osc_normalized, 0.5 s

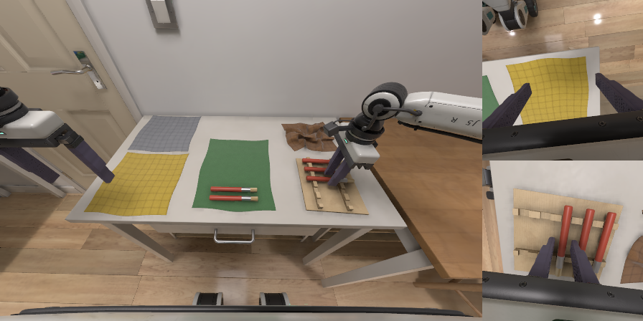R 457 -290 837, 0 0 -100, 100 -8 0, 32. L 380 394 943, 0 0 -100, 0 100 0, 128. Base. Head 0 48. Camera 149 0 1259, 67 0 -74, 0 -100 0

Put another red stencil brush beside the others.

[0.001, 0.003, -0.046, 0.000, 0.000, 0.000, 0.60, 0.000, 0.000, 0.000, 0.000, 0.000, 0.000, -1.00, 0.000, 0.000, 0.000, 0.000, 0.000]
